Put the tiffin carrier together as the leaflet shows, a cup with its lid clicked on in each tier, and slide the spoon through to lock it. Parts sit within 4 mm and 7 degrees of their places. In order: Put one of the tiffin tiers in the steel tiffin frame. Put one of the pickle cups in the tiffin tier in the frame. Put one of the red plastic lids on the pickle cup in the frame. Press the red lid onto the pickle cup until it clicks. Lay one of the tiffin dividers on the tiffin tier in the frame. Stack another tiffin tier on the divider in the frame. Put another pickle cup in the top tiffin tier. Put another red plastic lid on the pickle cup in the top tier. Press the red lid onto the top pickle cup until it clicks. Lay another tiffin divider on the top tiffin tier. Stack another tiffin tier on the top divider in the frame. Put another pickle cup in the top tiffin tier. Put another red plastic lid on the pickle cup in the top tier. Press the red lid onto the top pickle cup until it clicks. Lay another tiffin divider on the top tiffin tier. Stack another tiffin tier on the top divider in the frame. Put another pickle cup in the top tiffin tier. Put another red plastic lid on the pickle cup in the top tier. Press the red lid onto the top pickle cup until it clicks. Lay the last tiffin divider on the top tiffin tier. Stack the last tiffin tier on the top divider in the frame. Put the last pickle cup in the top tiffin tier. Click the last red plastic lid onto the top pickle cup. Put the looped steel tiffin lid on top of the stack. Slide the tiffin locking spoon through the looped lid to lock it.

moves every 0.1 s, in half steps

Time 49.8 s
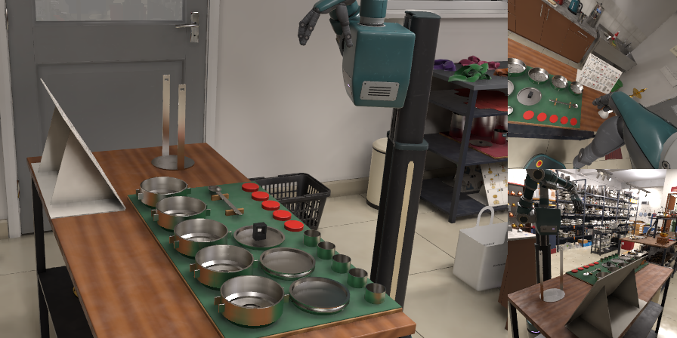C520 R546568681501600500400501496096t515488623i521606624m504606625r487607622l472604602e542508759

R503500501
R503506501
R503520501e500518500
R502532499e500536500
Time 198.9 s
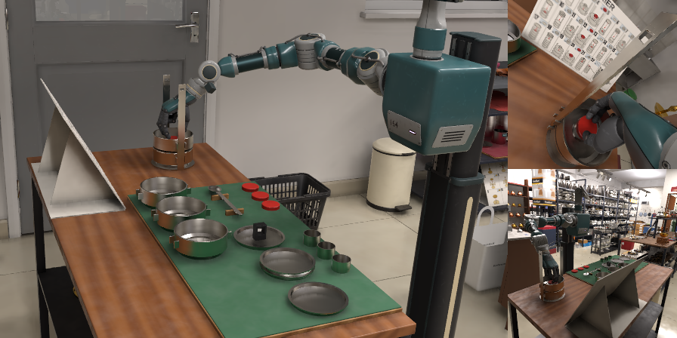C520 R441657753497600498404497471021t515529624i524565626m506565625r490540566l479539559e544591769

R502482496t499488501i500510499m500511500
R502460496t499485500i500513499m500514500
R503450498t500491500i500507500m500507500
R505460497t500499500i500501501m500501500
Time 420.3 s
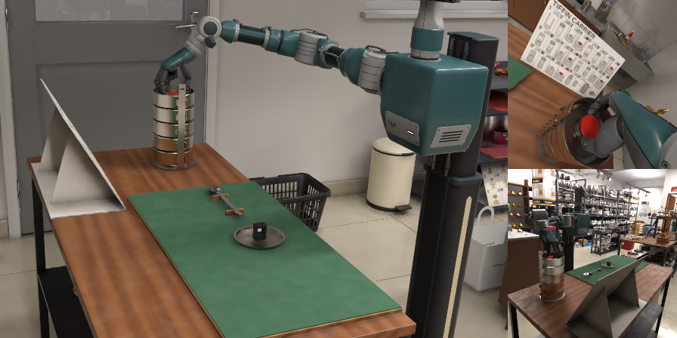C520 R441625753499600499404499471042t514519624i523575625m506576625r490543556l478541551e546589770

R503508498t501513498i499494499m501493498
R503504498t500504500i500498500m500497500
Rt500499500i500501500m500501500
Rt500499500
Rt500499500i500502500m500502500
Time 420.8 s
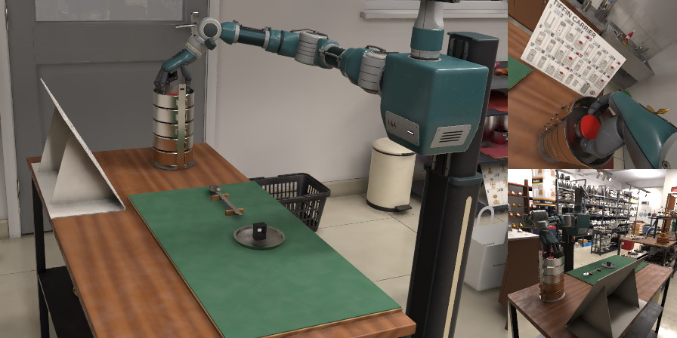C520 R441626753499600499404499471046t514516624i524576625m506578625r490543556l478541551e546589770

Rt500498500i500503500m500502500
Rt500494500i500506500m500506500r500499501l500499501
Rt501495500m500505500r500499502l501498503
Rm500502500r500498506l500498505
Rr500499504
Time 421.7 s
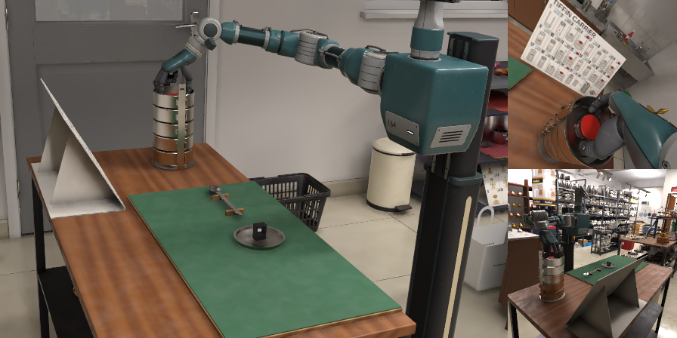C520 R441626753499600499404499471056t515511625i524582625m506583625r490540566l478539558e546589770

Rl500500502
hold
R503490498
R503482498l500500501
R503480498
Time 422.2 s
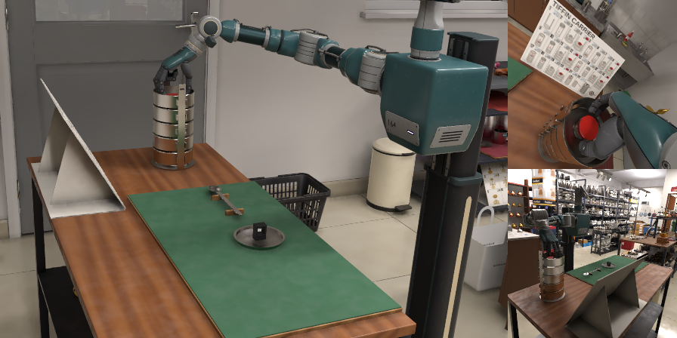C520 R442623753499600499404499471056t515511625i524582625m506583625r490540566l478539559e546588770

R503484498
R502490499
R502494499
hold
Rt500503500i500497500m500497500
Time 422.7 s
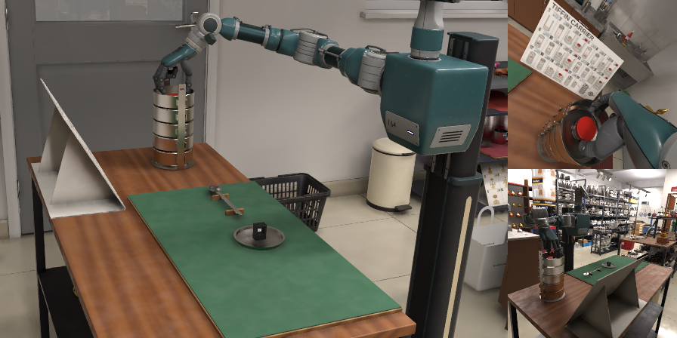C520 R441622753499600499404499471056t515511625i524582625m506583625r490540566l478539560e545588769

Rt500508500i500492500m500492500
Rt500512500i500488500m500488500
Rt500511500i500488500m500488500
Rt500510500i500495500m500493500
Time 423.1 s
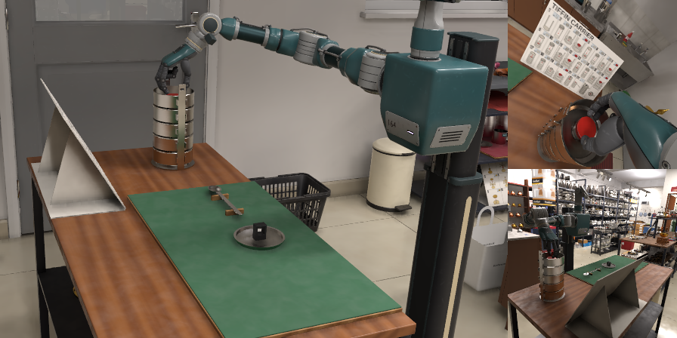C520 R441622753499600499404499471033t515522625i524570625m506571625r490540566l478539560e545588769

Rt500503500i500495500m500495500
Rt500504500
Rt501504499
Rt500502500
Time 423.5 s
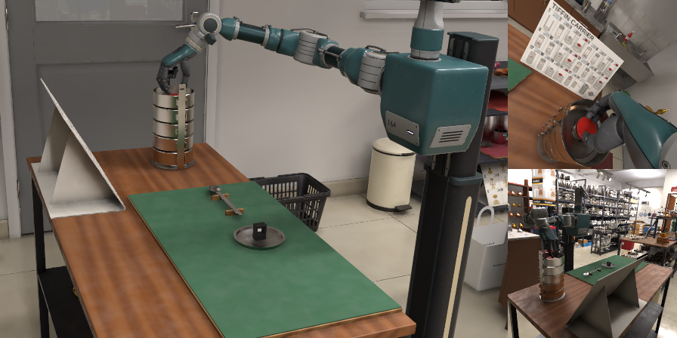C520 R441622753499600499404499471023t515528624i524566625m506566625r490540566l478539560e545588769

hold
R503500498
R503508498
R503516498
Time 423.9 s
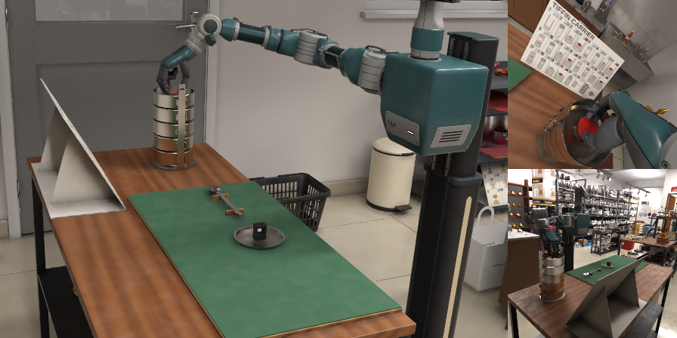C520 R441623753499600499404499471023t515528625i524565625m506566625r490540566l478539560e545588769

R504518500
R504524500
R503530501t501501500
R503534501m501499500
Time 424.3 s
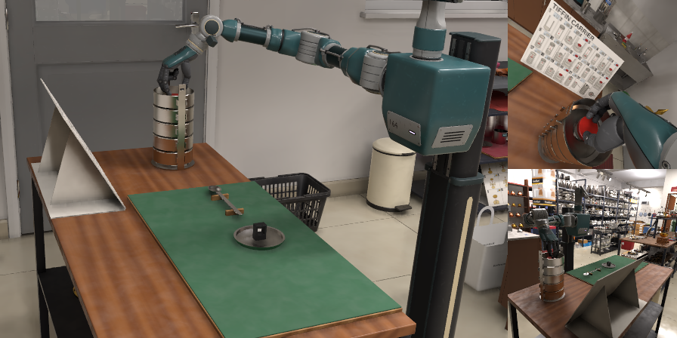C520 R442623753498600499404497471022t514529624i524566625m506566625r490540566l478539560e546588770

R502536499
Ri500499500
Ri500498500
hold
R500532500t502499501m500500501
R501520502
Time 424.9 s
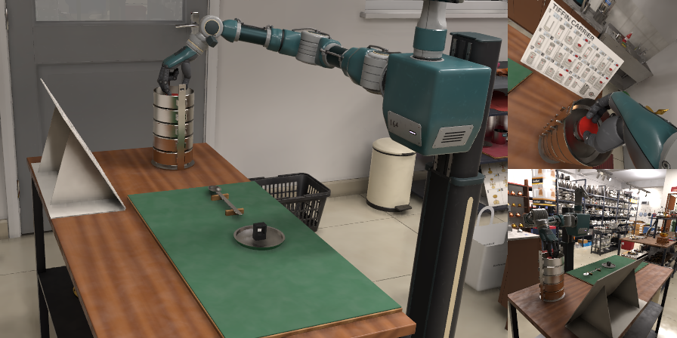C520 R442623753498600498404497471021t514529624i524566626m507565625r490540566l478539560e545588769

R501506502t502496501i500501500m499504501
R500486500t502489501i500509500m499511501
R502466499t502486500i500512499m499514500
R502454496t500490500i500508500m500509500
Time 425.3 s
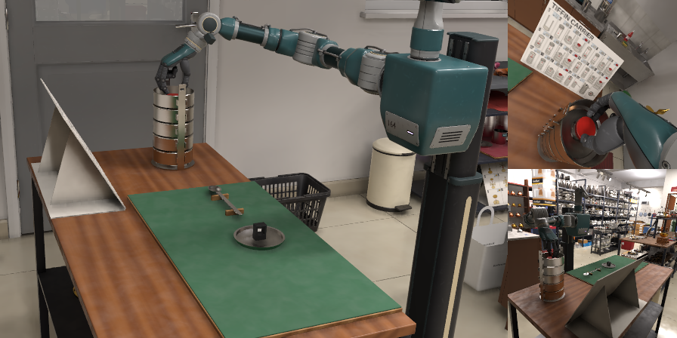C520 R441621754499600499404499471039t516520625i524573625m506574626r490540566l478539560e545588769

R504458495t499498499i500502500m500501499
R505474497t499502500
R504488500t499502500
R502494499
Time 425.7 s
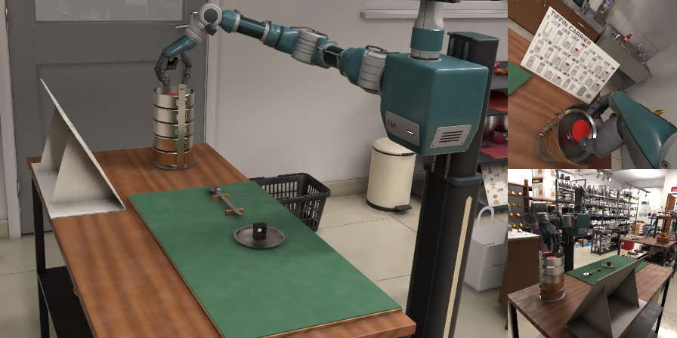C520 R442615753499600499404499471042t515518625i524575625m506576625r490540566l478539560e544588769

hold
R503498498
hold
hold
hold
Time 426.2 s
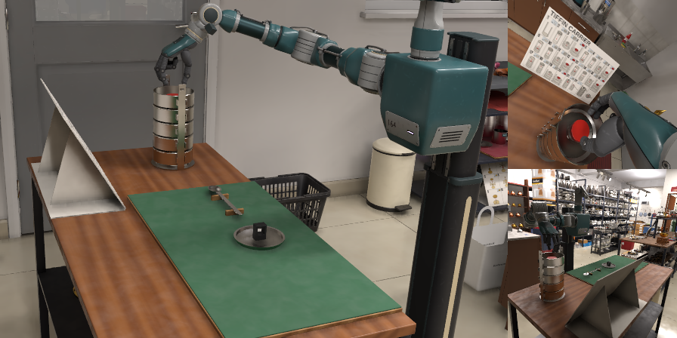C520 R441615753499600499404499471042t515518625i524575625m506576625r490540566l478539560e544588769

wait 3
Rt500499500i500501500m500499500
Rt499493501i498509502m500490496
Rt499482501i495520501m499475480
Rt500475499i493525498m500470460
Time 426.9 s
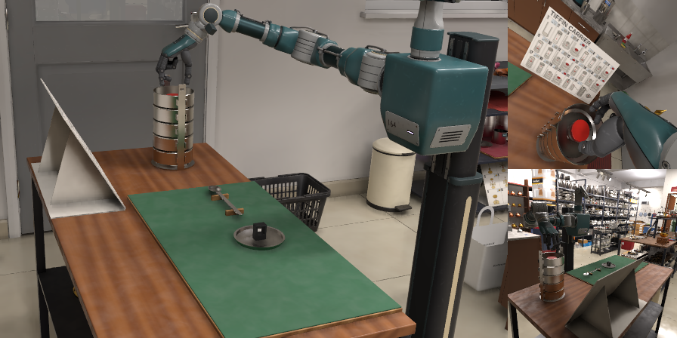C520 R441615753499600499404499471052t514506626i520591627m505555611r490540566l478539560e544588769

Rt501478497i494519496m501481462
Rm501494477
Rm501498491
Rm500500495
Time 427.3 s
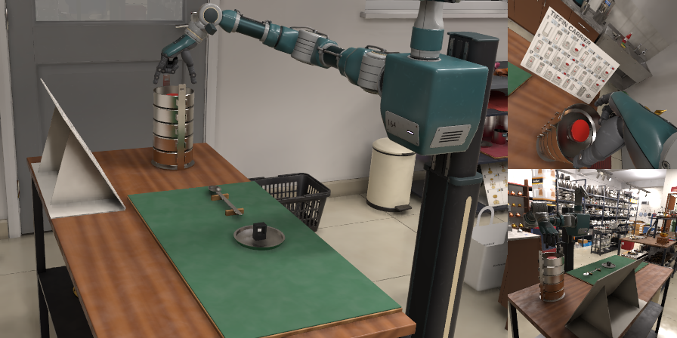C520 R441615753499600499404499471070t515489623i516605623m506542578r490540566l478539560e544588769

Rm500501496
Rm500501497
hold
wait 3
R506476494
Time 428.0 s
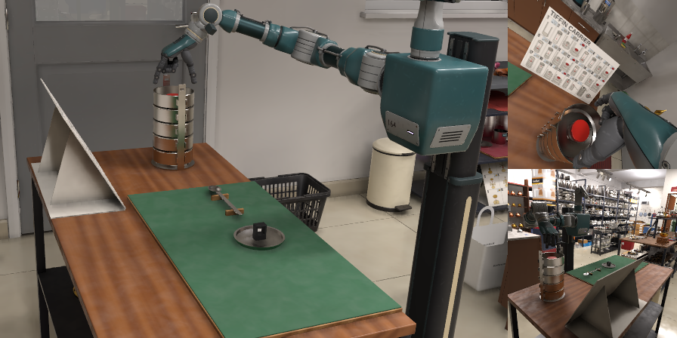C520 R441615753499600499404499471071t515488623i516605623m506543574r490540566l478539560e544588769

R509456488t500508501i500491502
R518450464t500514502i500484502
R530460441502498499500t499516501i499482501
R540476418t499514500i499486500
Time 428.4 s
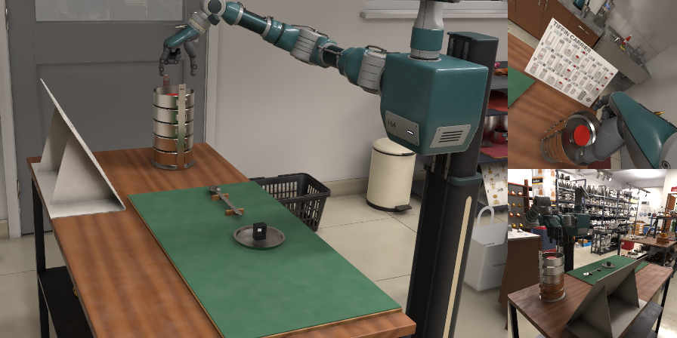C520 R445606747499600500405499470050t515501624i515590625m506543574r490540566l478539560e543587768

R548490407500498500500t500512500i500487500
R553498400t500512500i500494500
R552498398500496500500t500505500i500495500
R550504399t500503500
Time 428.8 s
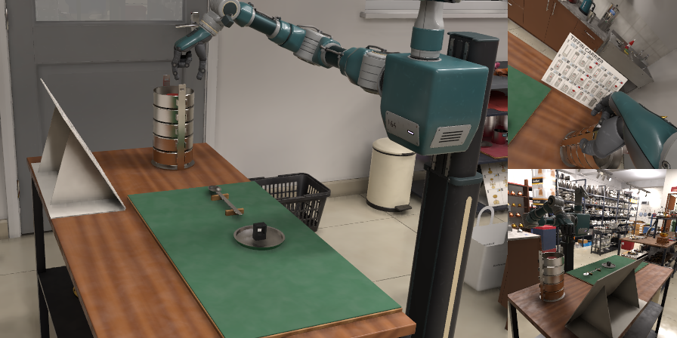C520 R455605726499600500405499469031t515515624i515578625m506543574r490540566l478539560e546587770

R550510399t500502500
R550518399497498499500t501503500i501496500m500500499r500500499
R549526402t500501500i500499500m500501500r499500500
R548534404500496500500t500504500i500496500m500500499r500500499
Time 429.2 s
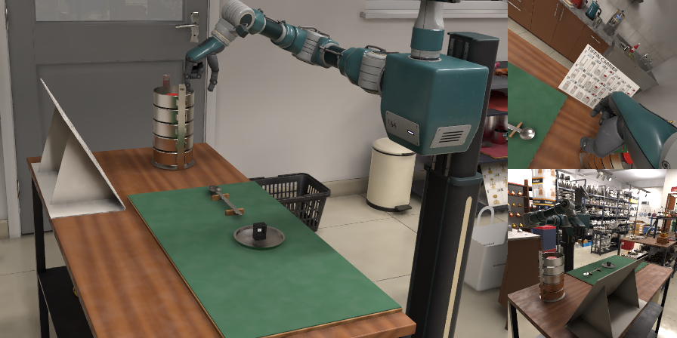C520 R465609705499600500405499468027t515517624i515575625m506544574r490540566l478539560e544587769

R548538404500496500500t500501500i500501500m500500501r500500501
R547540405
R548542407t500499500i500502500
R548544407500498500500t500499500
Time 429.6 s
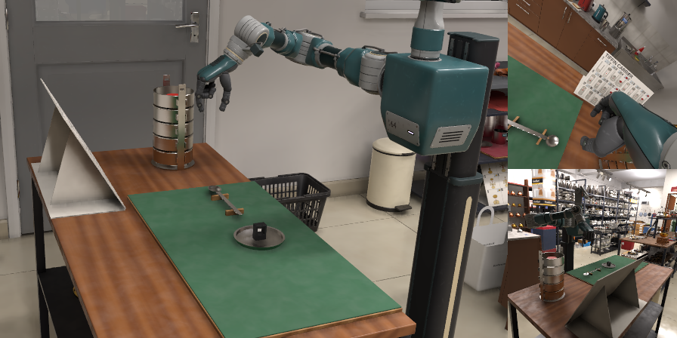C520 R475618686499600500406499466026t515518624i515576625m506544575r490540567l478539560e538588765

R548544407500496500500
R546544408
R546544408498498501500
R548544407498498501500
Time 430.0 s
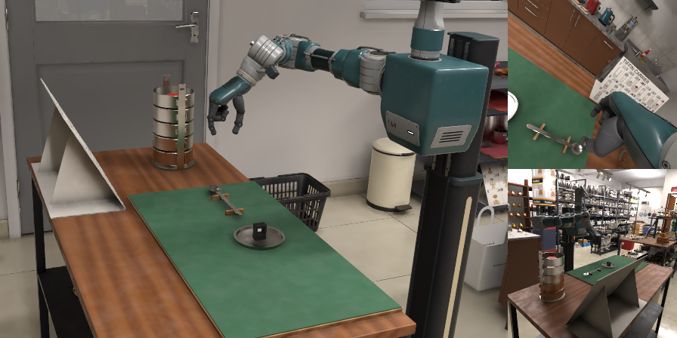C520 R484628667499600500406499465027t515518624i515576625m506544575r490540567l478539560e526590756

R548544407499496498500r500500499e438490437
R548544407e439486427
R546542408500498500500
R548544407
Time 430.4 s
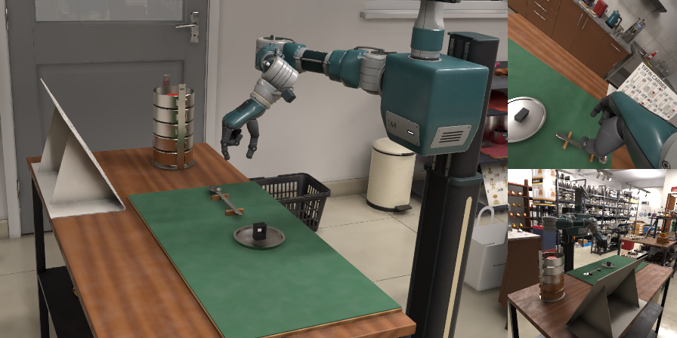C520 R494637647500600500407500463027t515518624i515576625m506544575r490540566l478539560e512590740

R548544407498498501500
R548544407e456524396
R545546411500498500500
R539550424
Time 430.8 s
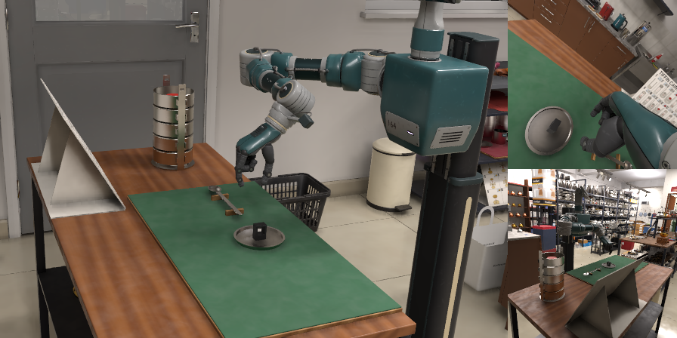C520 R503647628500600500408500462027t515518624i515576625m506544575r490540566l478539560e503596717

R532558440500498500500
R521558465
R512550481
R506534494
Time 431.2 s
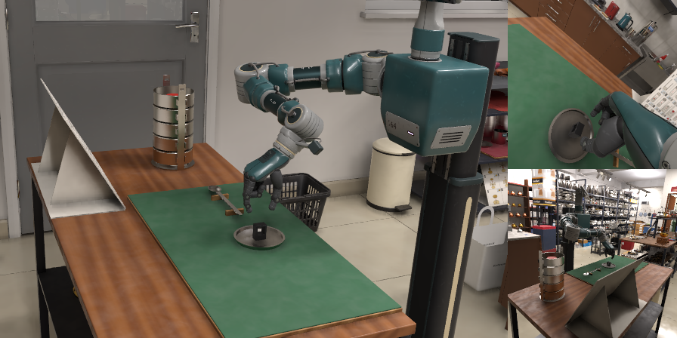C520 R508659619500600501408500461027t515518624i515576625m506544575r490540566l478539560e501604706

R504518495
R503506498
R502502499
hold
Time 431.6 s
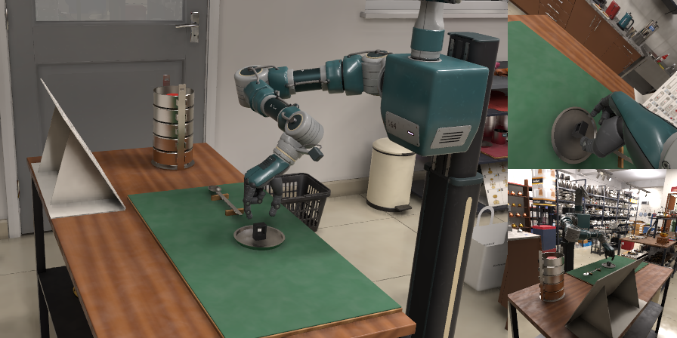C520 R508661619500600500408500461027t515518624i515576625m506544575r490540566l478539560e502606706

hold
hold
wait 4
R503512498
R503524498500498500500e501504502
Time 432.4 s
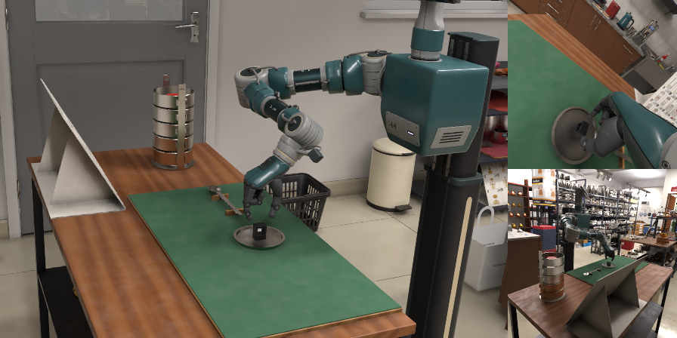C520 R508663619500600500408500461027t515518624i515576625m506544575r490540566l478539560e502606706

R503530498
R503526498
R504526500
R503522501
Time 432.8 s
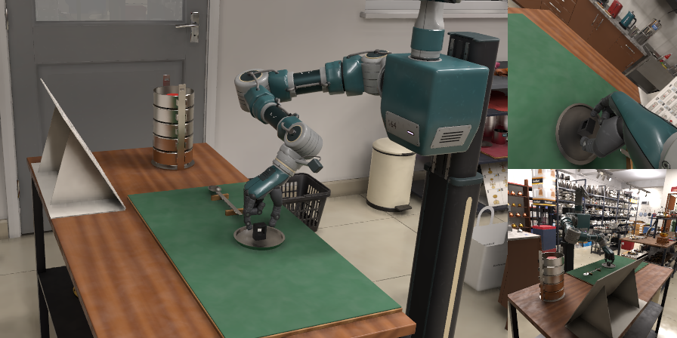C520 R508669618500600500408500460027t515518624i515576625m506544575r490540566l478539560e502608706

R502512499
R502504499
hold
Rt500503500i500498500
Rt500508500i500492500
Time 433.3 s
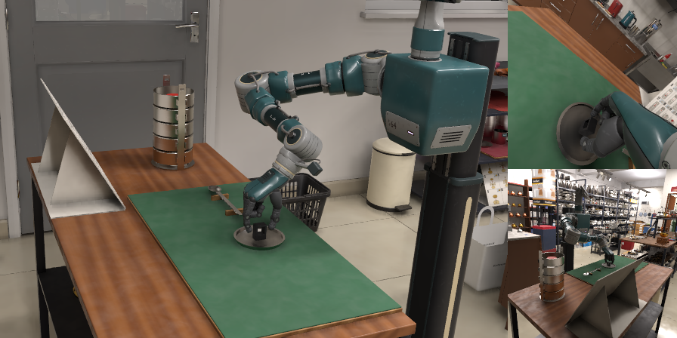C520 R508670618500600500408500460026t515518624i515575625m506544575r490540566l478539560e502609706

Rt500512500i500489500
Rt500508500
Rt500505499i500496499m500500499l501500499
Rt501509497i501491497m500500497r500500497l501500498
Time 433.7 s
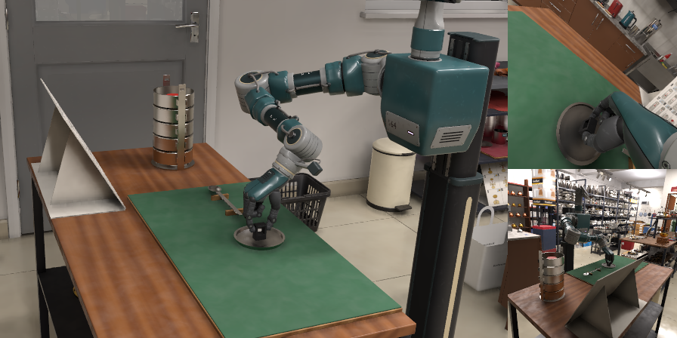C520 R508670618500600500408500460013t515527624i515567625m506544574r490540566l479539559e502609706

Rt501515495i502485495l501500497
Rm500500497r500500497
Rt501515496i502485496m500500497r500500497l501500497
Rm500500497r500500497
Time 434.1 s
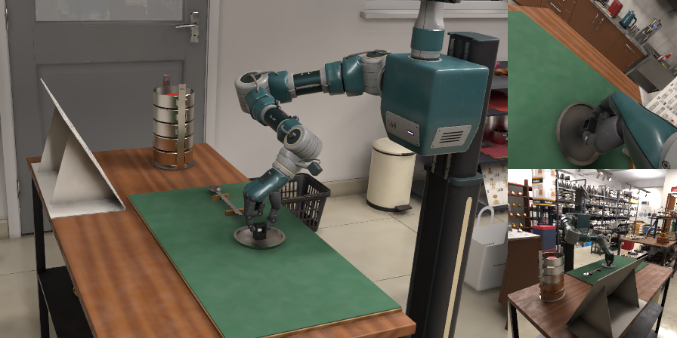C520 R508670618500600500408500460011t515528624i515566625m506544570r490540561l479539555e502609706

Rm500500497r500500497l500500498
Rm500500497r500500497l500500498
hold
R502496499m500500497r500501498l500501498
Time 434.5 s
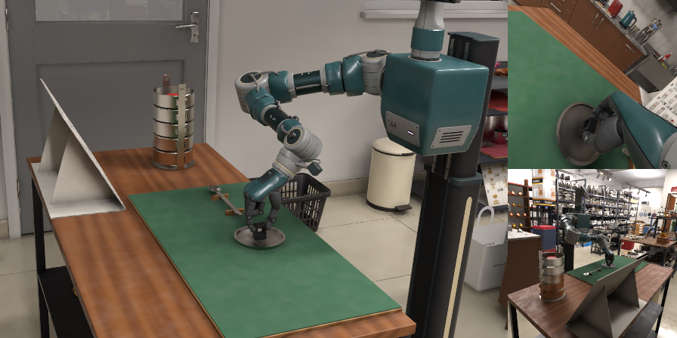C520 R508670618500600500408500460011t515528624i515566625m507544567r490540558l479539553e502609706

R502476499
R503452501m500500497
R500422504m500501498r499501499l500501499e492454510
R496404514
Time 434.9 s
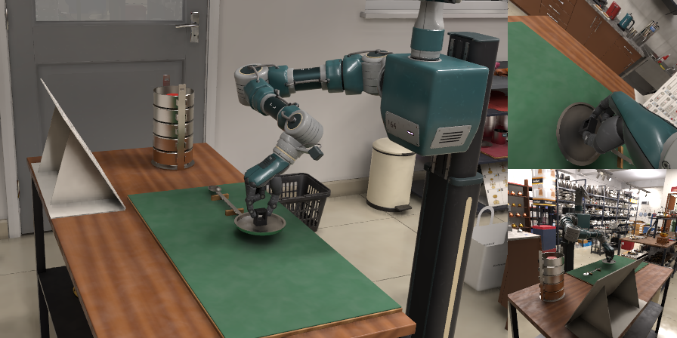C520 R508658619500600500408500460012t515528624i515566625m507545563r490541557l478541552e501605707

R483404538
R472420563r500501499l500501499
R461436581
R458446587e539462610
